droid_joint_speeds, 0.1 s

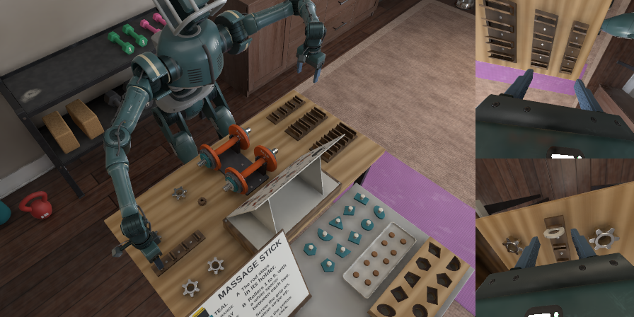R joints 88 57 -107 37 -72 70 -112, 536 -599 69, 15 0 -99, -99 0 -15, 61. L joints 119 70 -103 113 105 -99 -48, 391 328 250, 0 0 -100, -100 0 0, 80. Torso joints 353. Base. Camera 1083 -670 1216, -46 39 -79, 67 74 -3

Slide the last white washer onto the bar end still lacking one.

[-0.04, -0.08, 0.02, -0.16, 0.04, 0.02, -0.08, 0.45, 0.00, -0.01, 0.00, -0.01, 0.00, 0.00, 0.00, 0.28, 0.000, 0.000, 0.000, 0.00]
